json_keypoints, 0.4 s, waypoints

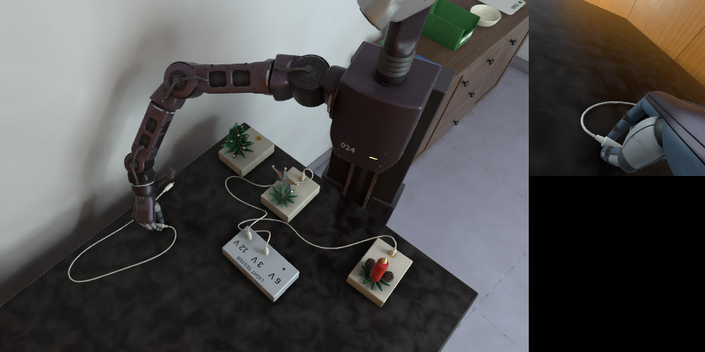R 401 -447 1022, -7 20 -98, 93 36 1, 3, tips 13 27 104, 14 47 106, 6 37 56, -9 35 50, -18 34 45. Base. Camera 735 93 2071, -50 -28 -82, -50 87 0
{"arm": {"points": [409.5, -470.6, 1139.6, 390.4, -451.0, 1022.2, 411.6, -442.7, 1022.3], "thumb": [12.6, 26.6, 104.4], "index": [13.9, 47.4, 105.8], "middle": [5.7, 36.6, 56.3], "ring": [-8.8, 34.6, 50.1], "little": [-17.8, 34.2, 45.2]}, "base": [0.0, 0.0, 0.000]}

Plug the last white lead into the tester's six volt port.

{"arm": {"points": [411.4, -468.1, 1128.6, 392.4, -450.7, 1011.0, 410.7, -442.7, 1010.9], "thumb": [13.1, 33.3, 102.9], "index": [14.6, 42.3, 104.1], "middle": [5.7, 37.3, 55.5], "ring": [-8.9, 34.7, 50.0], "little": [-17.8, 34.2, 46.2]}, "base": [-0.1, 0.1, 0.000]}
